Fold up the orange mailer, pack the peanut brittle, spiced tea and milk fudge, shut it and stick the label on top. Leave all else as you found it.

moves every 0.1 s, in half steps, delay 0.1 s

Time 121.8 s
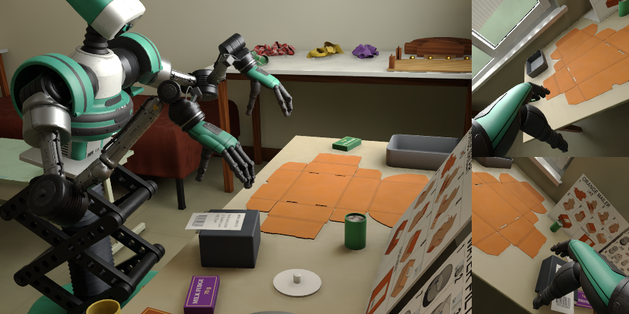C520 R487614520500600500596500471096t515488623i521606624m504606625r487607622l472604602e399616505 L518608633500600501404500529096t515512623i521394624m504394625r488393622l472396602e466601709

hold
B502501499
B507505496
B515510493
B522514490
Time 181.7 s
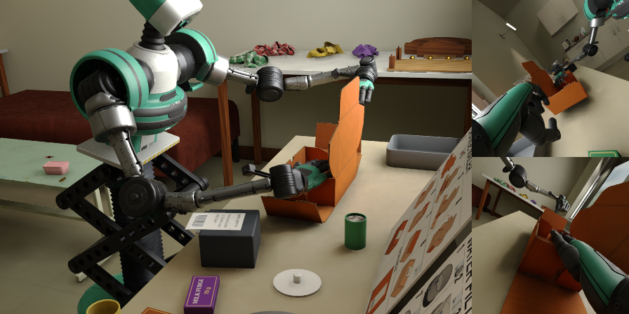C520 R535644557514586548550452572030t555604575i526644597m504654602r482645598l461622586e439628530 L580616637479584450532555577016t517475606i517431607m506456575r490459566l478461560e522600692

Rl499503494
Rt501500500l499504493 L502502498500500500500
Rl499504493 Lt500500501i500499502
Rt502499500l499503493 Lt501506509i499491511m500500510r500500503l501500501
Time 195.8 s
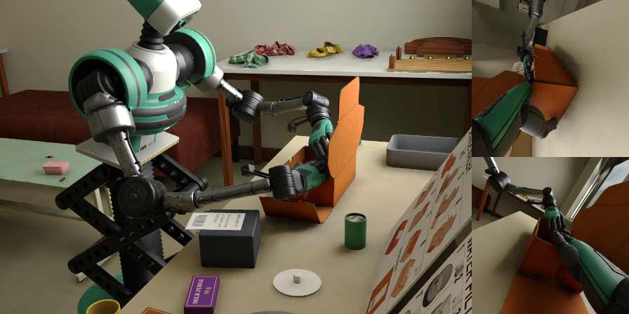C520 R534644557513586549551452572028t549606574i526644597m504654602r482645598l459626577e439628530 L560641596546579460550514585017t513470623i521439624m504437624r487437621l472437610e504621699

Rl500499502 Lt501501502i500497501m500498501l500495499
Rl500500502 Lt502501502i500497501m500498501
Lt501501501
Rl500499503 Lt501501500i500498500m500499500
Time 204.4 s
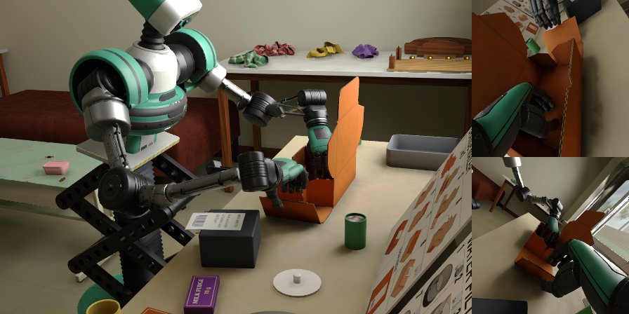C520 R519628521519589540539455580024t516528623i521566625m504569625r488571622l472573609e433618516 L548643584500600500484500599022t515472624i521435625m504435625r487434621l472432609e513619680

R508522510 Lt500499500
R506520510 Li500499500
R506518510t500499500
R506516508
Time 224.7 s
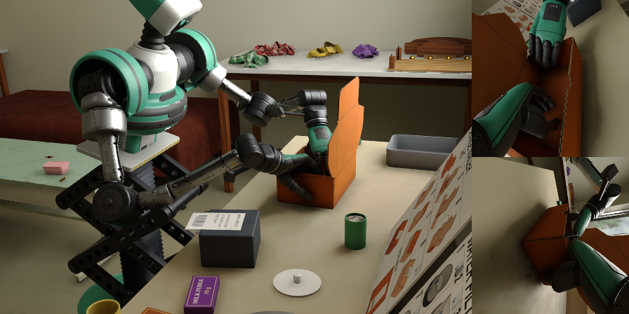C520 R537639549561578488534488593005t515536623i521556624m504556623r488557620l472557609e424631527 L548643584500600500484500599022t515472624i522434625m504434625r487434621l472432609e513619680

R500512498
R500518498 Li499500500
R500524496
R500530496t507533483i499487495l501497499
R500534496t505534482i499484492r500498499l501498500 Lt502500501
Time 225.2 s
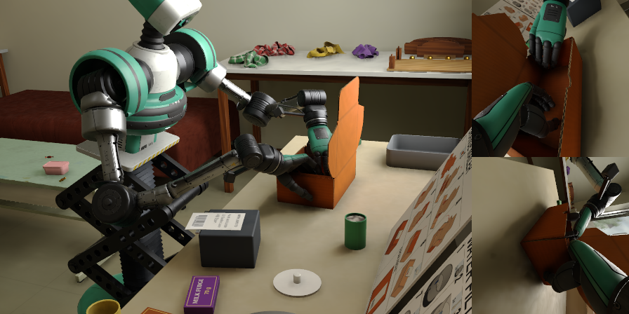C520 R537639549561578487535488593004t515537623i521555624m504556623r488556620l472558609e424631527 L548643584500600500484500599022t515471624i521434625m504434625r487434621l472432609e513619680

hold
hold
Lt502501501
Lt502502501
Rt506531485i499486494m500496498r500498500
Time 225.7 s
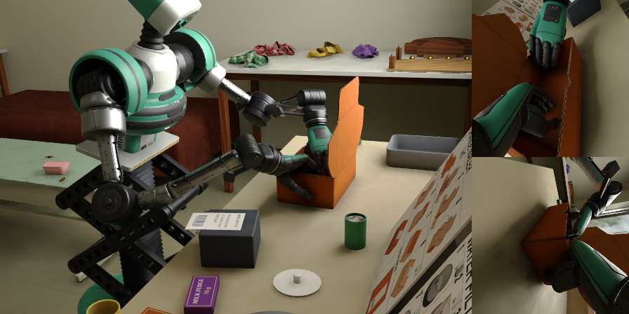C520 R537639549560579487536488592003t513537623i521555624m504556623r488557620l472558610e424631527 L548643584500600500484500599021t515471624i521434625m504434625r487434621l472432609e513619680

Rt505523490i499490496m500498499r500499500l501498499
Rt504516494i500494498m500499500r500500501l501499499 Lt502503501
R500536496t503512496i500496498m500501500
Rt503510497i500498499m500501501
R502536496t503508498i500499499m500502501l501500500 Lt503503501
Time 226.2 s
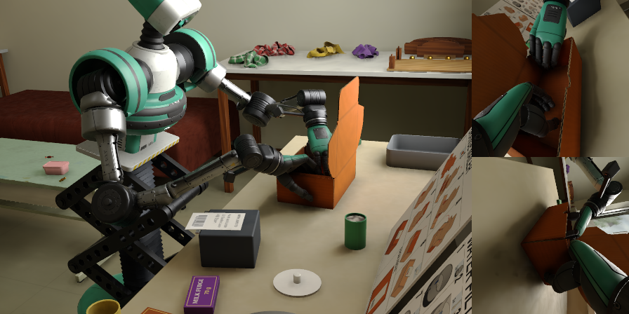C520 R537640549560579487536487592006t512535623i520555624m504557623r488557621l472558609e424631528 L548643584500600500484500599021t515471624i521434625m504434625r487434621l472432609e513619680

Rt503506499
Rt503505499i501500500 Lt503504501
Rm500501500
Rt503505499
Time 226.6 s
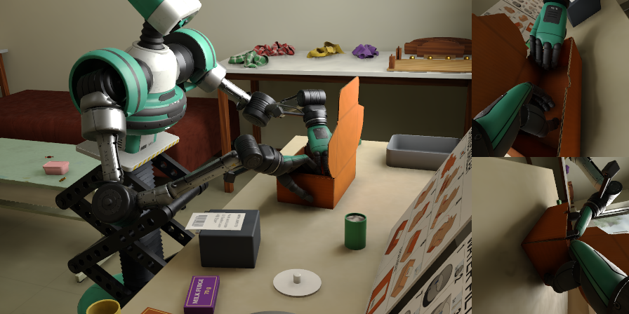C520 R537640549560579488536487592008t512534623i521556624m504558624r488557621l472558609e424631528 L548643584500600500484500599022t515471624i521434625m504434625r487434621l472432609e513619680

Ri500500501
Rt503505499 Lt503504501
Rt502504499
Rt501501500i500500499
Rt500499500r500501500l500501500
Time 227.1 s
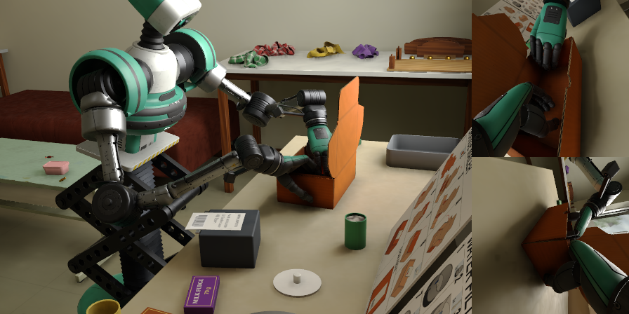C520 R537640550560579488536487592010t512533624i521556625m504559624r488557621l473558609e424631528 L548643584500600500484500599022t515471624i521434625m504434625r487434621l472432609e513619680

Rt500499500i500502499m500502500r500502500l500502500 Lt503505501
Rt500499500i500503500m500503500r500503500l500503500
R500532492t500498500i500503500m500504500r500503500l500503500
Ri500503500r500503500l500503500
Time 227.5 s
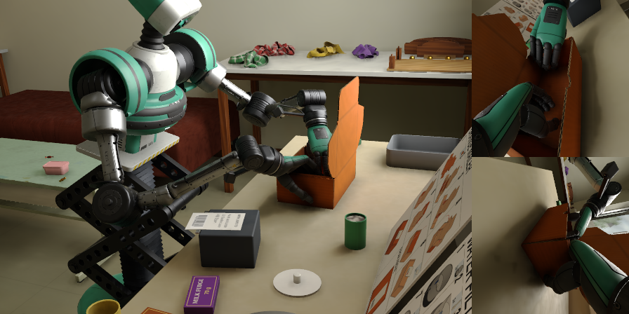C520 R537640550560579489535486592015t512531624i521559624m504562624r488560621l473561609e424631528 L548643584500600500484500599022t515472624i521435625m504434625r487434621l472432609e513619680

Rt501498499
Rt501499500i500503501r500503500l500503500
Rt502499500i500503501m500502501r500505500l500505500
Rt502499501i500504501l500505500
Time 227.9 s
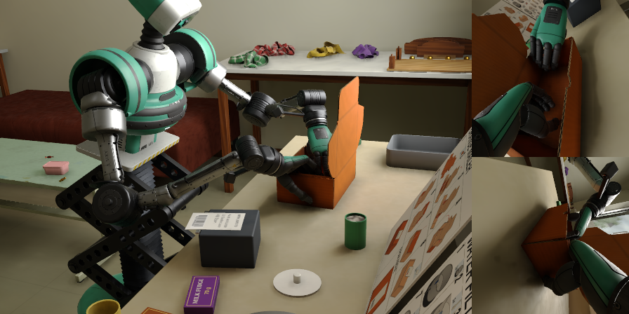C520 R537640550560580489535486592019t513529624i521562625m504563624r488563621l472565609e424631528 L548643584500600500484500599022t515472624i521435625m504434625r487434621l472432609e513619680

Lt504505502
R502528492 L500520500
R502514492t501500500m500501500 L500510500
R502492494e494504504 L500496500
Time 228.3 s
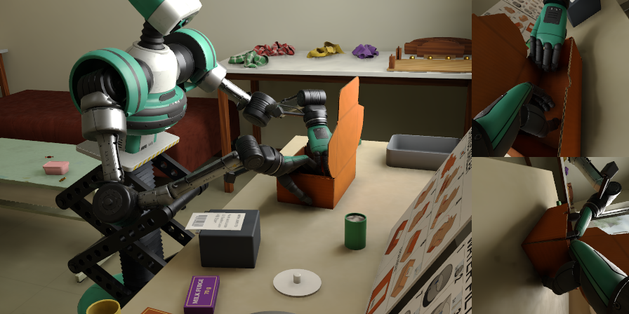C520 R537640550559580489535486593022t514528624i521565625m504565625r488566621l472568609e424631527 L548643584500600500484500599022t515471625i521434625m504434625r487434621l472432609e513619680

R502464494e504498498 L500472500
R502434498e514488492 L500446500t501503500
R498414502e526480485 L498430502t497498499
R498412502 L498428502t497496499
